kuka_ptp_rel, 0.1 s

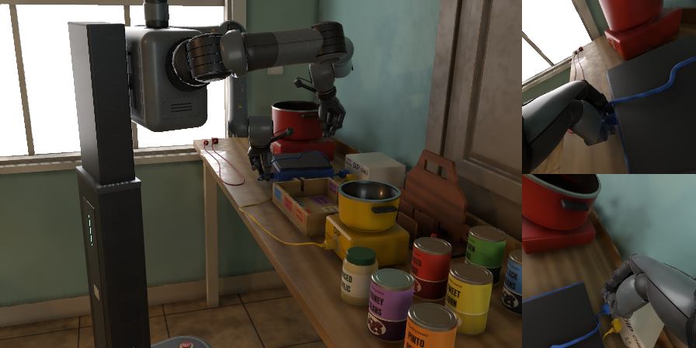R joints 91 41 -95 74 -94 52 -138, 623 -13 164, -17 -5 -98, 95 24 -18, 0, tips 16 44 117, 24 49 123, 6 45 121, -14 42 57. L joints 96 20 -119 117 72 -84 -160, 419 33 39, 21 -7 -98, -24 -97 1, 11, tips 11 -33 122, 25 -61 126, 6 -59 125, -14 -43 56. Torso joints 710. Base. Camera -494 -1335 574, 52 80 -31, 84 -54 1

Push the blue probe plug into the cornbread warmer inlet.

R: PTP_REL {A1 0.03, A2 0.04, A3 -0.01, A4 0.10, A5 -0.04, A6 0.01, A7 0.08}
R: SET_thumb({thumb_x -3.0, thumb_y -17.7, thumb_z 10.0})
R: SET_index({index_x 0.5, index_y 11.6, index_z 6.0})
R: SET_middle({middle_x 0.0, middle_y 10.0, middle_z 6.5})
R: SET_ring({ring_x -0.1, ring_y -1.1, ring_z 5.2})
L: PTP_REL {A1 0.01, A2 0.01, A3 0.00, A4 0.05, A5 -0.01, A6 -0.02, A7 0.05}
L: GRIP(0.1)
SET_base({forward 0.2, left 0.0, turn_left -0.06})
